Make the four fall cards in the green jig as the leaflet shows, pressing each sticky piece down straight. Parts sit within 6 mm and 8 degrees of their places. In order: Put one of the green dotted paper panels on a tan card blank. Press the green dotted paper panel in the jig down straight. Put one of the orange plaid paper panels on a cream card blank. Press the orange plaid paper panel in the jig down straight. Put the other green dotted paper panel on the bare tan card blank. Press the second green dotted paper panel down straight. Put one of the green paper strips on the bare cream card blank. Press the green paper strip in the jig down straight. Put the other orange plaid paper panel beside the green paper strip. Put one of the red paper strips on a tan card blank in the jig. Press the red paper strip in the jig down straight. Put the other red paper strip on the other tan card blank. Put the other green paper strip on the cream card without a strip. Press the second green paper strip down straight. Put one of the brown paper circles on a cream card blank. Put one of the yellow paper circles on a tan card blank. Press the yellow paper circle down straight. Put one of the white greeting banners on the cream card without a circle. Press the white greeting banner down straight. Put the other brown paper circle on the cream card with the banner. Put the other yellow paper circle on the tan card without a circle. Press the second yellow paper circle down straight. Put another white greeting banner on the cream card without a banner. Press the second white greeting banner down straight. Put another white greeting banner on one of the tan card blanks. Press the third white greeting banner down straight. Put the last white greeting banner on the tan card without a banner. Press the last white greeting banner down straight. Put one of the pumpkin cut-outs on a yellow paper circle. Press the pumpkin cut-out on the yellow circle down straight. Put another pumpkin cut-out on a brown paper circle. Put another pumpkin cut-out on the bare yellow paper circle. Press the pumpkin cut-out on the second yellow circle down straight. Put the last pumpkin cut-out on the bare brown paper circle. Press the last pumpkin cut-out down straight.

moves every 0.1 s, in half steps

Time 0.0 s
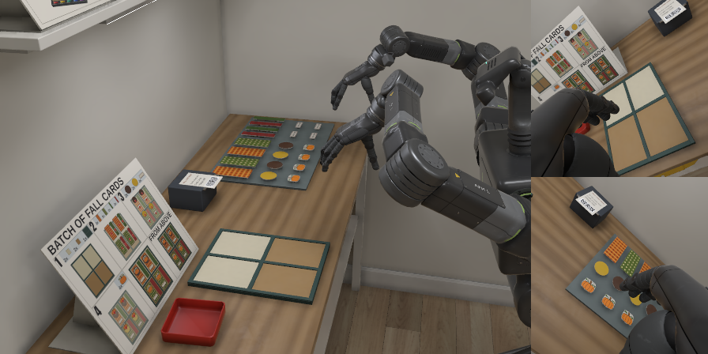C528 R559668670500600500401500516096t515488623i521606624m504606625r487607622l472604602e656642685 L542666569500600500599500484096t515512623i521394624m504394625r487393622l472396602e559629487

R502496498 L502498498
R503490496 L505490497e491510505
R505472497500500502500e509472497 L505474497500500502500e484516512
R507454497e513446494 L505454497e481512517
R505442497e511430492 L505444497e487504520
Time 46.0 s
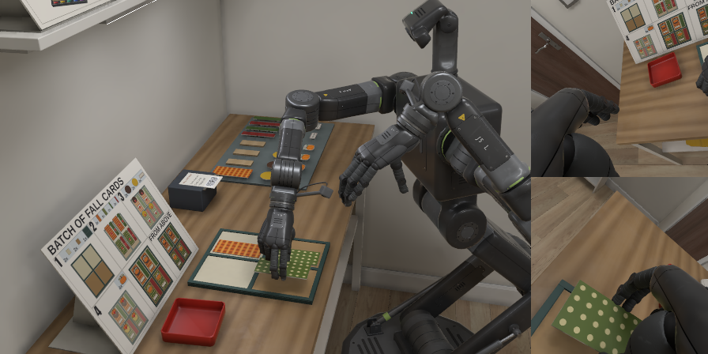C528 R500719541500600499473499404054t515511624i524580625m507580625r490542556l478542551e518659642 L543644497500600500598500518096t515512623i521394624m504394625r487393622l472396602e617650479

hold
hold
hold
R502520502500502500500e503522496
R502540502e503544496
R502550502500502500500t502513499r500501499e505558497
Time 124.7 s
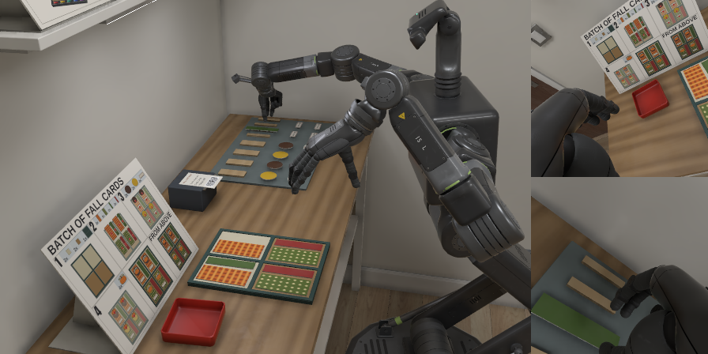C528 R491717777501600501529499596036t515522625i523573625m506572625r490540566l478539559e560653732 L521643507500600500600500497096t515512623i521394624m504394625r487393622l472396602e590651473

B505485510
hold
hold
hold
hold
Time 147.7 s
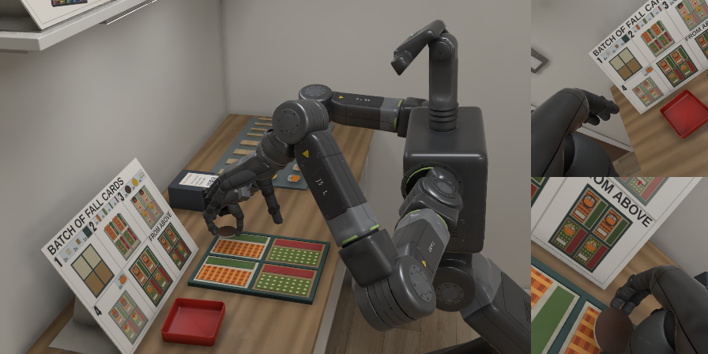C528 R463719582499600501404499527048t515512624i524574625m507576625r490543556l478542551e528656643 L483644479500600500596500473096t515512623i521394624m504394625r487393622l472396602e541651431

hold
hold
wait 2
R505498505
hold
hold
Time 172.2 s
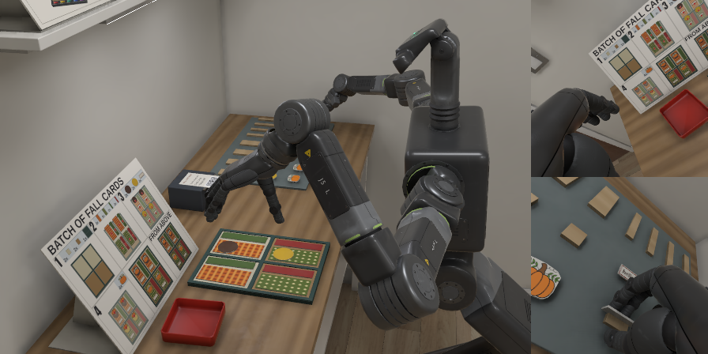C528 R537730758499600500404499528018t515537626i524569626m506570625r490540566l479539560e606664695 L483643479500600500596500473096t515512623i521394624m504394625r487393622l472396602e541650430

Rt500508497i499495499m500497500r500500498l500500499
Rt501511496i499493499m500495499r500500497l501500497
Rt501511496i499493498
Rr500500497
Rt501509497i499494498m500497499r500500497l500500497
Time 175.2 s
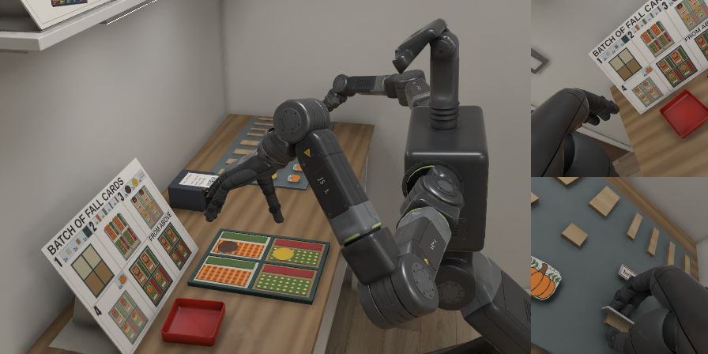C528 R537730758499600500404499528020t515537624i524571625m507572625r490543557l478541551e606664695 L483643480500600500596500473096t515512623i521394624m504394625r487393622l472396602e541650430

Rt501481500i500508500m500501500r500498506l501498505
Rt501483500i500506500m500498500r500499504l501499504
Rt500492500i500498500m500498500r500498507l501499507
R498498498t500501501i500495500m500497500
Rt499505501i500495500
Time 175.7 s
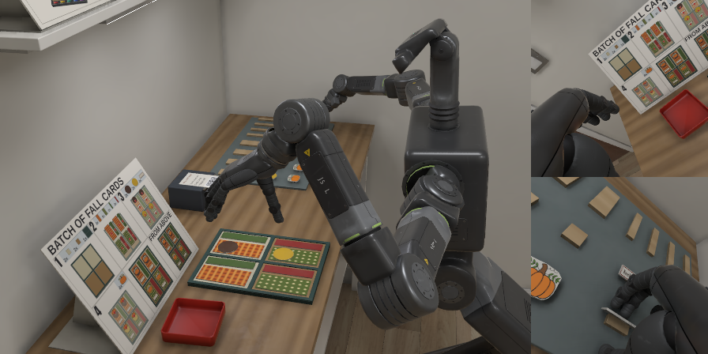C528 R537730758499600500404499528038t515520624i524574625m507571625r490540565l479539559e606664695 L483643480500600500596500473096t515512623i521394624m504394625r487393622l472396602e541650430

R498498498i500495500
Rt500503500i500499500
Rt501507499i500497500m500496500r500500499l500500499
Rt501511498i499495499m500494499r500500497l500500497
Rt501512497i499494499l501500497
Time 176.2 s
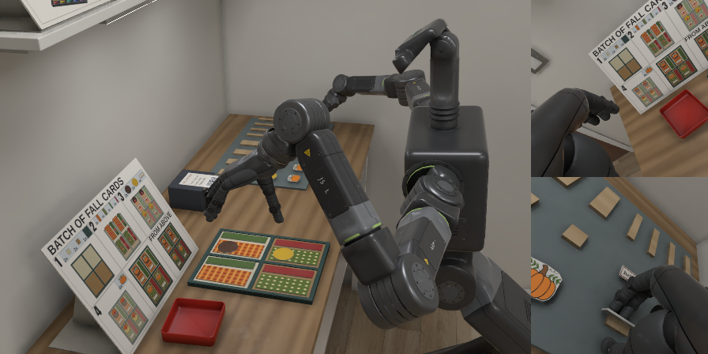C528 R536730758499600500404499528024t516529624i523568625m507567625r490540564l479539557e606664695 L483643480500600500596500473096t515512623i521394624m504394625r487393622l472396602e541650430

R502496498t500498500i500499500m500502500r500500501l500500501
R504492499i501502501l500500502
R506490499m499504501
R504492499r500500501l500500501
R505494497m499500500
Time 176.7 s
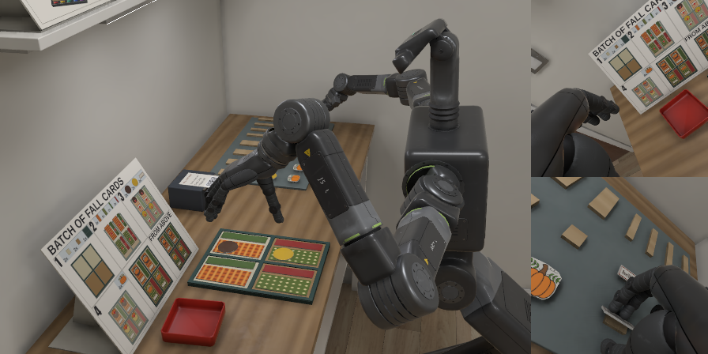C528 R537729758499600500404499528030t515525624i524570626m506570626r490540566l478539559e607663695 L483643480500600500596500473096t515512623i521394624m504394625r487393622l472396602e541650430

Rm500499500
R502496498
R502496498m501499500
hold
hold
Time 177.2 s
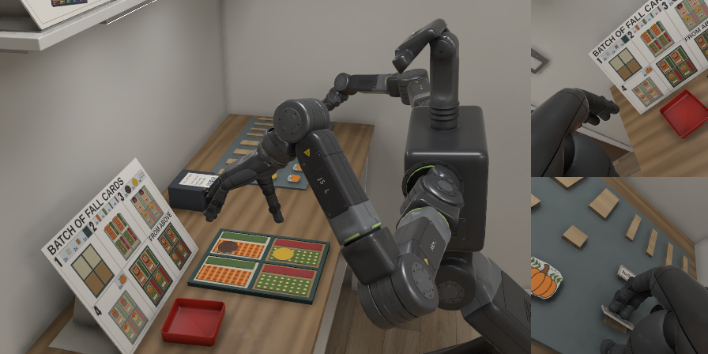C528 R538728757499600500404499528030t515525624i524570626m507570626r490540566l478539559e609663695 L483643480500600500596500473096t515512623i521394624m504394625r487393622l472396602e541650430

Ri499499499
hold
Rm500498499
R502498498
hold
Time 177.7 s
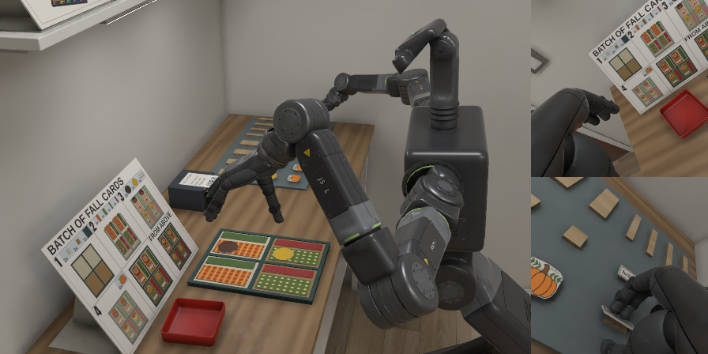C528 R538728757499600500404499528030t515525624i523569625m507570625r490540566l478539559e609663695 L483643480500600500596500473096t515512623i521394624m504394625r487393622l472396602e541650430

R504498499
R504498499i501500500
R507498497i501500501
R507498497m499497499
R507498497m499496499
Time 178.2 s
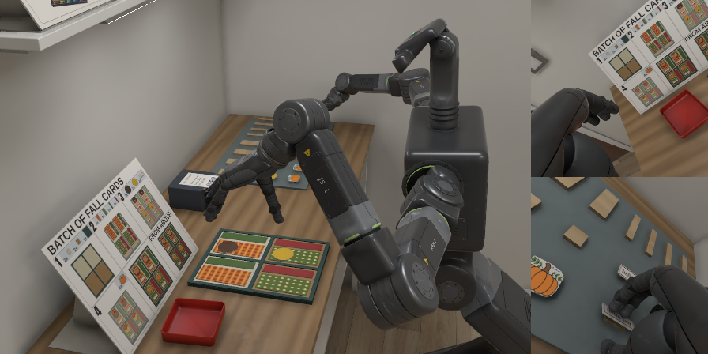C528 R538728757499600500404499528031t515525624i524570626m506571625r490540566l478539559e610663694 L483643479500600500596500473096t515512623i521394624m504394625r487393622l472396602e541650430

R507500497m499495499
R506500499
Rm500496500
hold
Ri499499499
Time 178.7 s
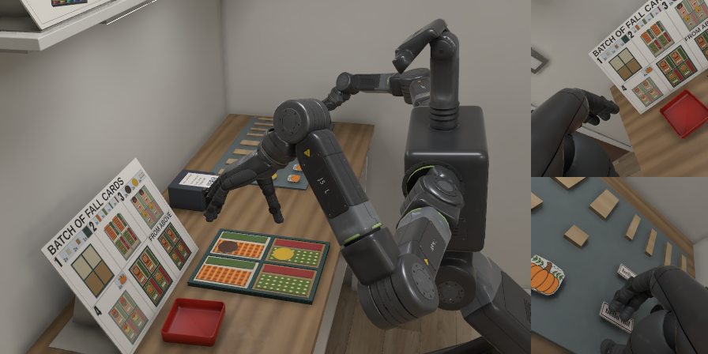C528 R539728757499600500404499528029t515525624i524570626m506568625r490540566l478539559e611662694 L483644479500600500596500473096t515512623i521394624m504394625r487393622l472396602e541650430

hold
Rm501500500
Ri500499500
R502492498m501501500
R502476498m500502500
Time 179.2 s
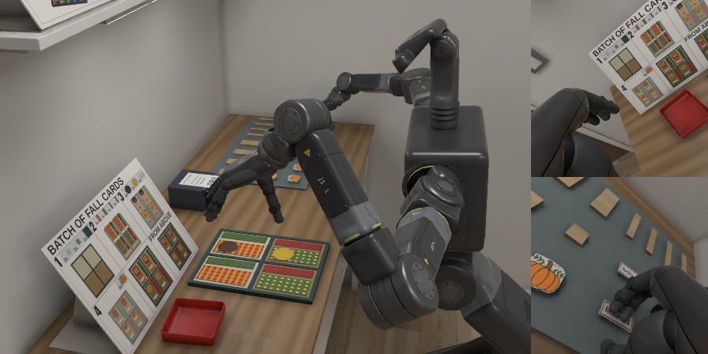C528 R540727757499600500404499528028t515525624i524569625m507567625r490540566l478539559e611662694 L483644480500600500596500473096t515512623i521394624m504394625r487393622l472396602e541650430

R500460498
R500452498i500501500m499502500
R500460498
hold
R498492498
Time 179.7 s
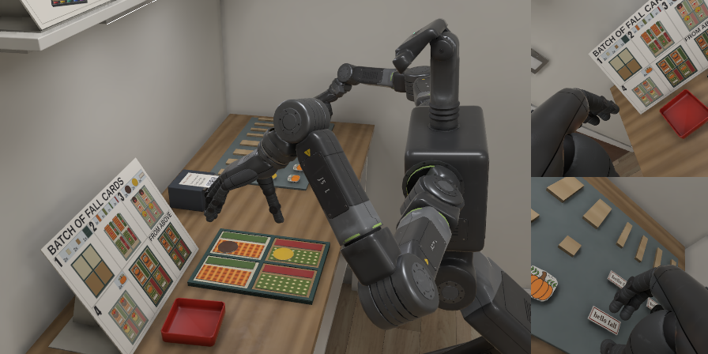C528 R540719757499600500404499528030t515525624i524569625m506569625r490540566l478539559e613660694 L483643479500600500596500473096t515512623i521394624m504394625r487393622l472396602e541650430

hold
hold
R489512504500498500500t500501500i500499500m500499500
R478526509500496500500t500503500
R472540510500494500500t500501500
R476544509500494500500t500502500i500499500m500499500
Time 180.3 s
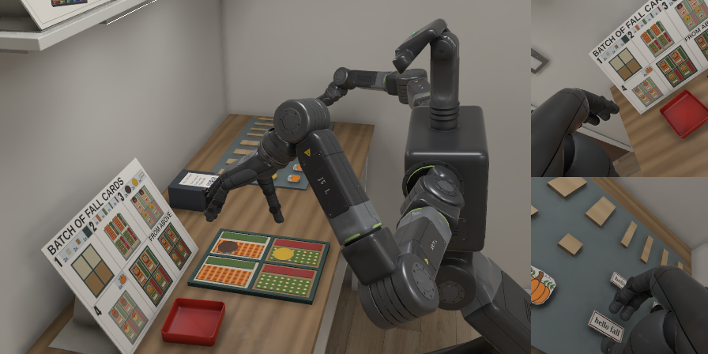C528 R536725758499600500403499525027t515526624i524568625m506568625r490540566l478539559e607663695 L483643480500600500596500473096t515512623i521394624m504394625r487393622l472396602e541650430

R487540506t500499500
R495530503
R500516500502500500500
Rm500501500
hold
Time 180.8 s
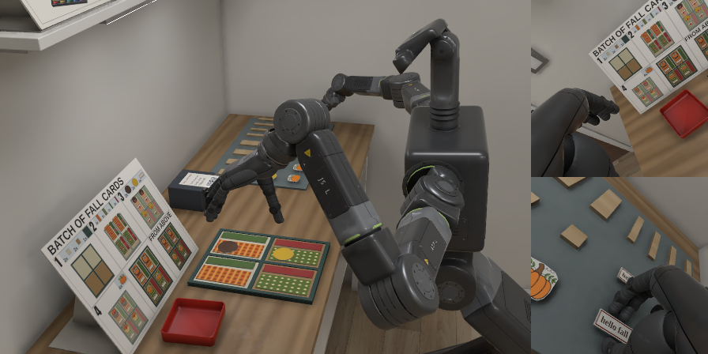C528 R535730759499600500403499524027t515526624i524568625m506568625r490540566l478539559e602666694 L483643479500600500596500473096t515512623i521394624m504394625r487393622l472396602e541650430

Rt500501500i500498500m500498500
Rt500503500i500496500m500496500
Ri500496500
Ri500496500m500496500
Rt500503500i500496500m500496500
Ri500501500m500496500
Rt500504500i500501500m500501500
Rt500505500
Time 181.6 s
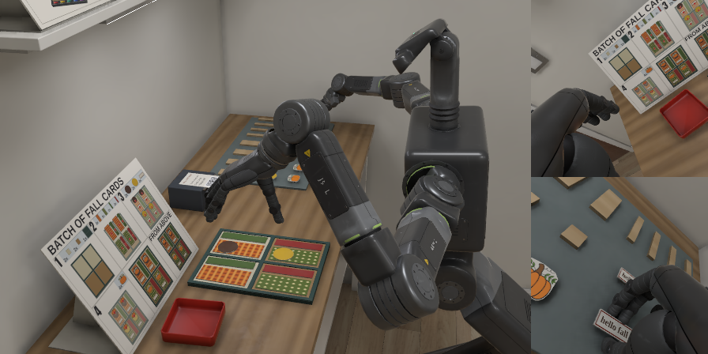C528 R535730759499600500403499524022t515527624i524565625m506564626r490540566l478539559e602665694 L483644479500600500596500473096t515512623i521394624m504394625r487393622l472396602e541650430

hold
Rt500506500
Rt500506500
Rt500507500
Rt500508499
Rt500509499
Rt500510499
Rt500510499
Rt500512499
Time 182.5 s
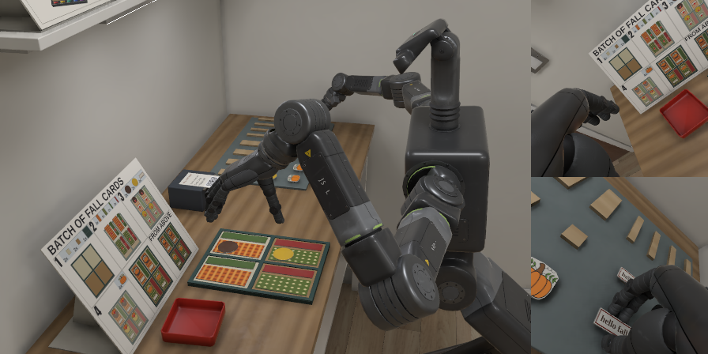C528 R536729759500600500403500524020t515530626i524566626m506566626r490540566l478539559e603665694 L483643479500600500596500473096t515512623i521394624m504394625r487393622l472396602e541650430

Rt500513498
Rt500512496i500497499m500498499
Rt501516495i499495499m500496499r500500498l501500498
Rt501518494i499493498m500494498r500500497
Rl501500497
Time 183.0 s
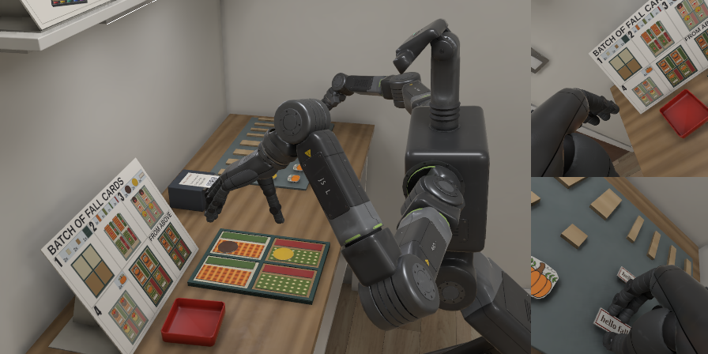C528 R536730759500600500403500524016t515533626i524564625m506564625r490540564l479539558e603665694 L483643479500600500596500473096t515512623i521394624m504394625r487393622l472396602e541650430

Rr500500497
Rr500500497l501500498
Rl500500498
Rr500500497l500500498
hold
Rr500501497l500501498
R494496499
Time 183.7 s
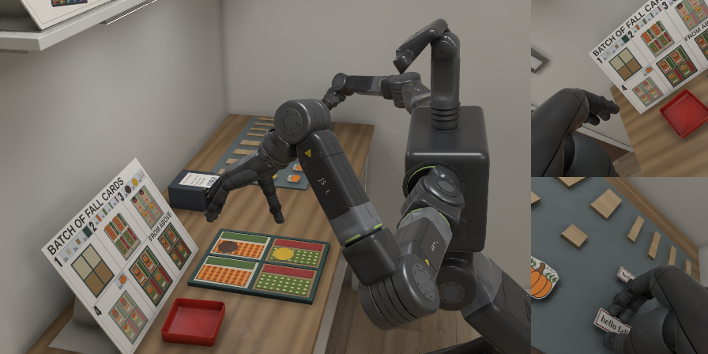C528 R536730759499600500403499524016t515533626i524564625m506564625r490540559l479540554e603665694 L483643479500600500596500473096t515512623i521394624m504394625r487393622l472396602e541650430

R492476497
R485460490t502516495m500494498r500501498l500501498
R480456475
R463466450e524476502
R446476429t502515495r499502499l500501499
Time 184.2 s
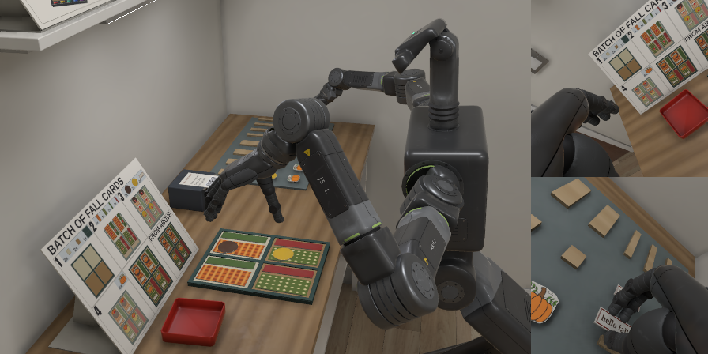C528 R531723754499600500403499524015t515535626i524565625m506565625r490541556l478541551e606662695 L483643480500600500596500473096t515512623i521394624m504394625r487393622l472396602e541650430

R430482413
R425484406
R424482403
R424484402
R426484402
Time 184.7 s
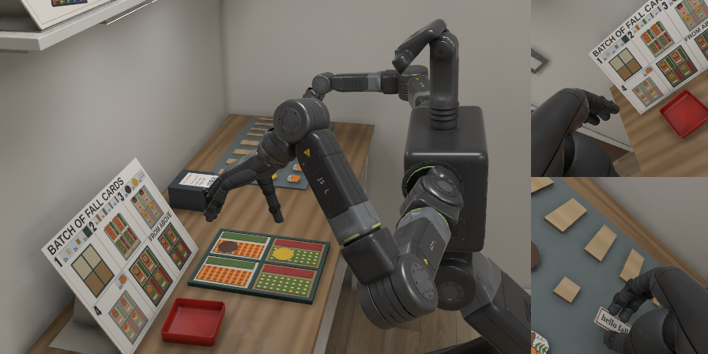C528 R513719732499600501403499524015t515535625i524565625m506565625r490543556l478542551e607660695 L483643480500600500596500473096t515512623i521394624m504394625r487393622l472396602e541651430

R430486400
R433488397
R437490395e460490500
R439490392498502500500
R444490390
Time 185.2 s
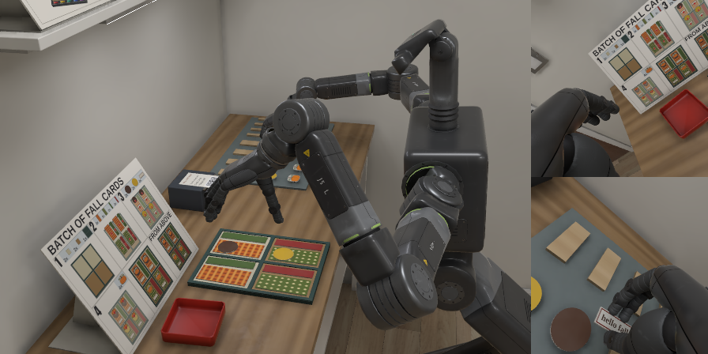C528 R497716706499600500403499525015t515535625i524565625m506565625r490543556l478542551e598658695 L483644479500600500596500473096t515512623i521394624m504394625r487393622l472396602e541651431

R448492389
R452494388
R457496386
R461498383e439494487
R463498383e438492485
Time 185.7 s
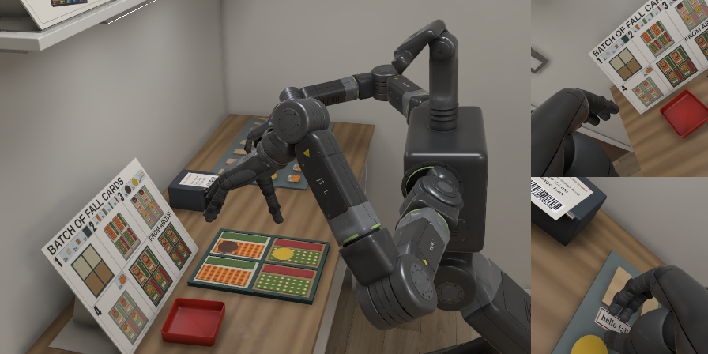C528 R485715678500600500403500525015t515535625i524565625m506565625r490543556l478542551e585658693 L483644479500600500596500473096t515512623i521394624m504394625r487393622l472396602e541651430

R465496383e430494479
R465500381e429500477
R465498383t502514496i499493498m499492497e424500470
R467500382e419500463
R469498382e419500457
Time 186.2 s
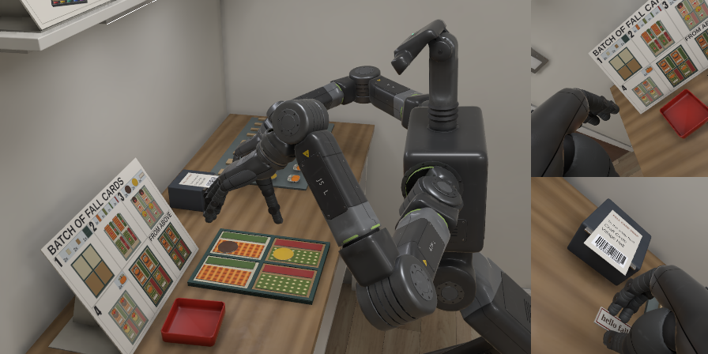C528 R476715649499600500403499525015t515535626i524565625m506565625r490543556l478542551e567657686 L483644479500600500596500473096t515512623i521394624m504394625r487393622l472396602e541651431

R474500381500502500500e418500451
R477498381e419500445
R481502382e420502439
R484500380e423502434
R488500379e428504428
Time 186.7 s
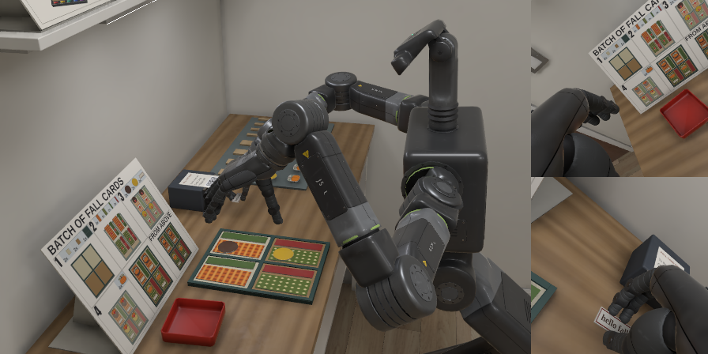C528 R471716619500600500403500526015t515534626i524565625m506565625r490543556l478542551e547657672 L483644479500600500596500473096t515512623i521394624m504394625r487393622l472396602e541651431

R492500379e432504425
R496502380e435504419
R500504379e438506414
R504502379e445506411
R508504380500500502500e452508406
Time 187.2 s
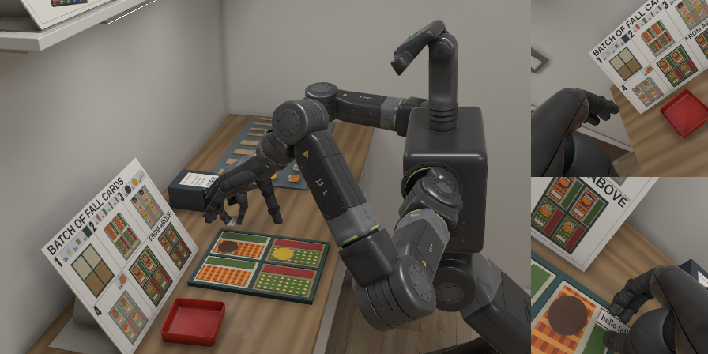C528 R469717589500600500403500526015t516534626i524565625m506565625r490543556l478542551e532659652 L483644479500600500596500473096t515512623i521394624m504394625r487393622l472396602e541651431

R510504380e456508400
R512504380t500514495m500494497e463508399
R514504381e467514394
R513504385e477532397
R513502401e484534405
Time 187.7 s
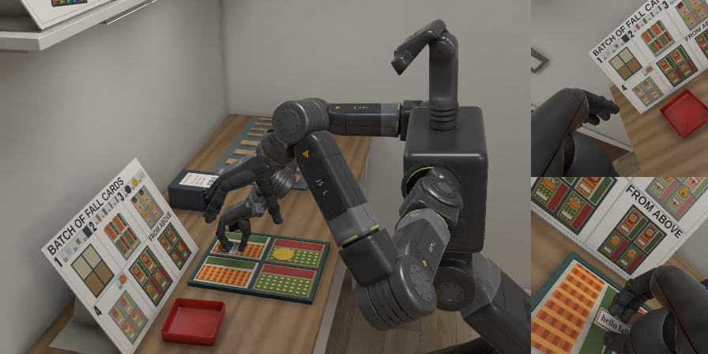C528 R472718559499600500404499526015t515534625i524565625m506565625r490543556l478542551e523662628 L483644479500600500596500473096t515512623i521394624m504394625r487393622l472396602e541650431

R511502427
R509500457
R505498483
hold
hold
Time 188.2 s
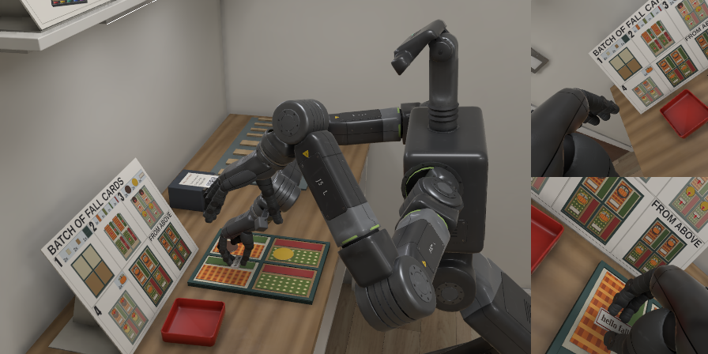C528 R473719548499600500404499526015t515534625i524565625m506565625r490543556l478542551e522665618 L483644479500600500596500473096t515512623i521394624m504394625r487393622l472396602e541650431

hold
hold
R502498500500502500500
R504510501
R506530501500504500500e503536492
R508544501e505550493
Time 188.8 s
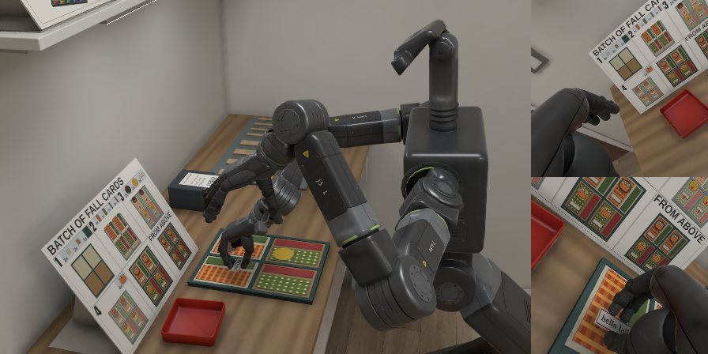C528 R473722548499600500404499528015t515534625i524565625m506565625r490543556l478542551e523667618 L483644479500600500596500473096t515512623i521394624m504394625r487393622l472396602e541650431

R508546501e507550493
R504530501t501507498i500497499m500497499e507534493
R504516503t501500500i500499500m500499500
R502502502t500499500i500501500m500501500
R502498502t500499500i500502500m500502500
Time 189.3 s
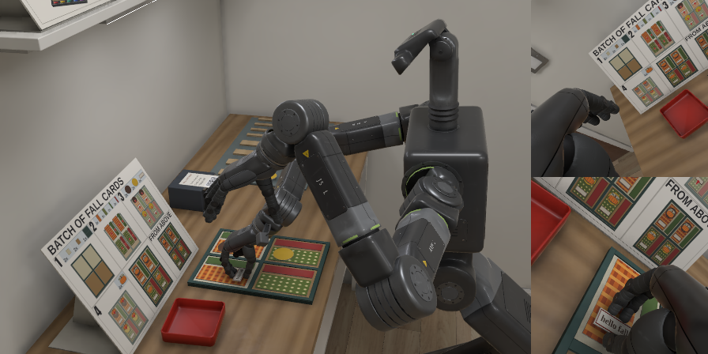C528 R474728548499600500404499528018t515532625i524566625m506566625r490543556l478542551e524675617 L483644479500600500596500473096t515512623i521394624m504394625r487393622l472396602e541650431

Rt500499500i500503500m500503500
Rt500498500i500503500m500503500
Rt500492499i500504500m500505500r500498504l500498503
Rt500493499i500502500m500503500r500499504l500499503
Rt500495499i500499500m500500501r500498507l501498506
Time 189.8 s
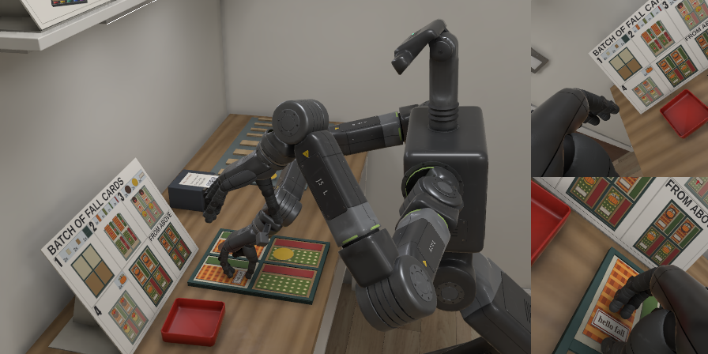C528 R474728548499600500404499528030t515526625i524570625m506571625r490542559l478541553e524675617 L483644479500600500596500473096t515512623i521394624m504394625r487393622l472396602e541650431

Rm500497500l501499503
Rr500500504
Rt500501500r500500502l500500502
Rr500500502
hold
Rr500500502l500500502
hold
Rl501500501
hold
R504498503r500499500l501499501
hold
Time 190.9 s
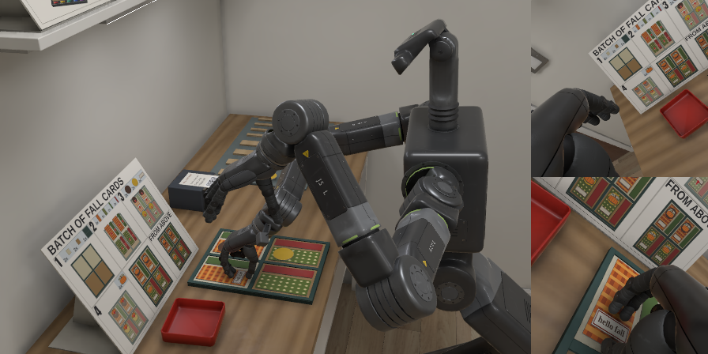C528 R474728548499600500404499528027t515526624i524568625m506568625r490540566l479539560e524675617 L483644479500600500596500473096t515512623i521394624m504394625r487393622l472396602e541650431

hold
hold
R508488501498500498500
R512480498499500494500
R521482495498500490500
R525494494496500487500
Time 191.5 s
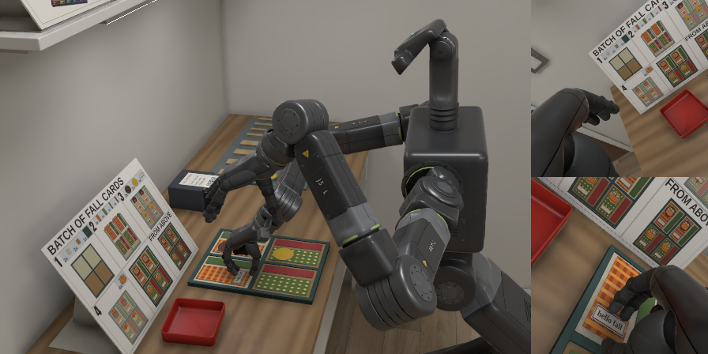C528 R477726548504600499404504528027t515526624i524568625m506568625r490540566l479539560e524674617 L483644479500600500596500473096t515512623i521394624m504394625r487393622l472396602e541650431

R519508497
R508516499
R502514500
hold
hold
R503480505t500497500i500504500m500503500
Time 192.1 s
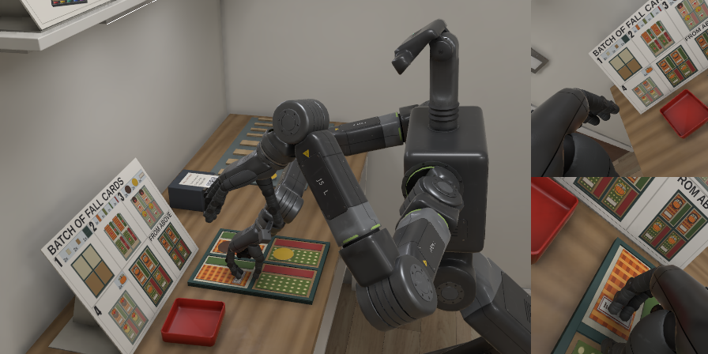C528 R478728547506600498404506528027t515526624i524567625m506568625r490540566l479539560e524676617 L483644479500600500596500473096t515512623i521394624m504394625r487393622l472396602e541650431

R504458515t500491500i500511500m500509500
R506450541t500486500i500516500m500514500
R512462569t500485500i500514500m500514500e502478565
R516472595e511482589
R516478610e521488600
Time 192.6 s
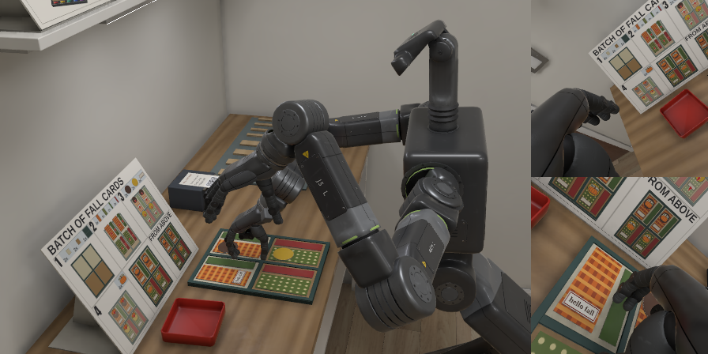C528 R480719559506600498404506528059t515510624i524584625m506584625r490540566l479539560e525672630 L483644479500600500596500473096t515512623i521394624m504394625r487393622l472396602e541651431

R515482616502500502500e531492604
R517484618e539492603
R517486616e546492600
R517488616500500500500e554490599
R517492618e560492596
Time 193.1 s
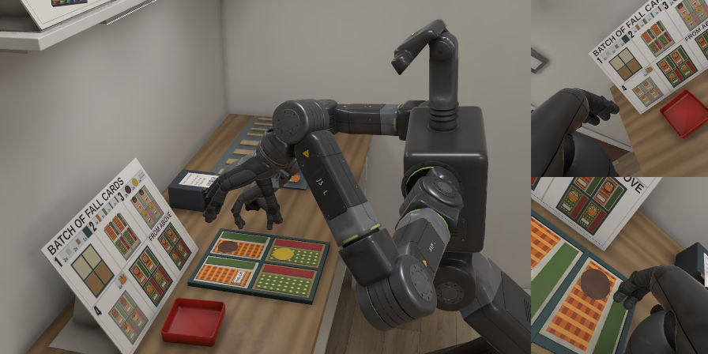C528 R484716588505600499404505528062t515508624i524585625m506585625r490540566l479539560e535670656 L483644479500600500596500473096t515512623i521394624m504394625r487393622l472396602e541650431

R517492618500500502500e567492591
R519494616e572492584
R519494618502500502500
R517496616
R517500618
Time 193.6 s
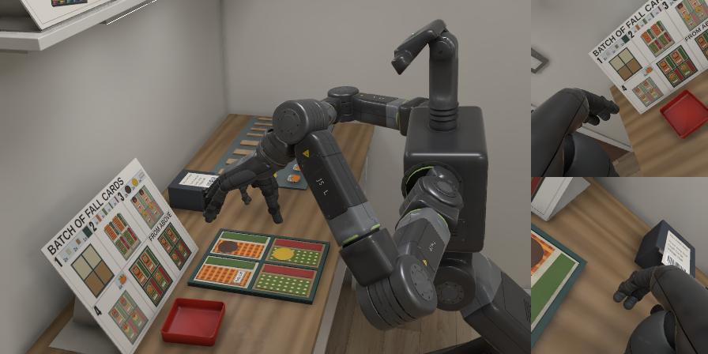C528 R487715617503600499404503528062t515508624i524585625m506585625r490540566l479539560e554668677 L483644479500600500596500473096t515512623i521394624m504394625r487393622l472396602e541651430

R517500618
R516498620502500502500e591486554
R517498618e588484546
R519500618e589486540
R517500618500500502500
